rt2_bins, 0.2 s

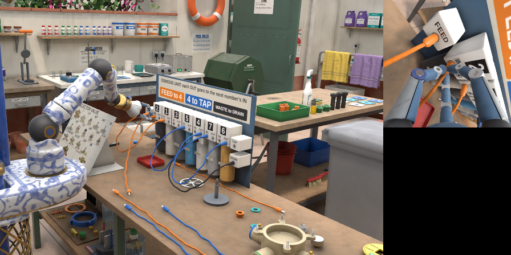R 709 258 210, 88 0 -48, 24 -87 44, 6, tips 0 -10 146, 10 5 144, -12 3 146. Base. Camera -474 -1554 741, 61 75 -26, 78 -62 4

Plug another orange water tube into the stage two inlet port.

0 122 130 129 128 128 128 255 128 113 136 141 136 138 113 138 141 128 128 128
